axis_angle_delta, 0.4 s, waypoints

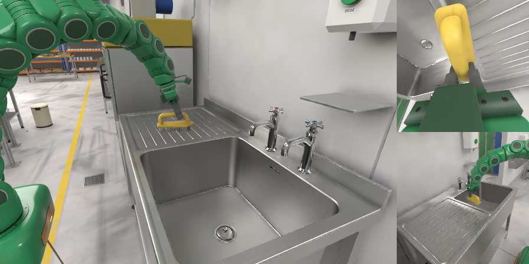R 684 232 414, 31 -8 -95, 24 97 -1, 26. Camera 406 -640 704, 36 85 -37, 92 -39 0

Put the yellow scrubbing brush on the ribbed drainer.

position: 1.4 10.0 -1.2; rotation: 0.01 -0.05 1.00 4.3; gripper: 0.0
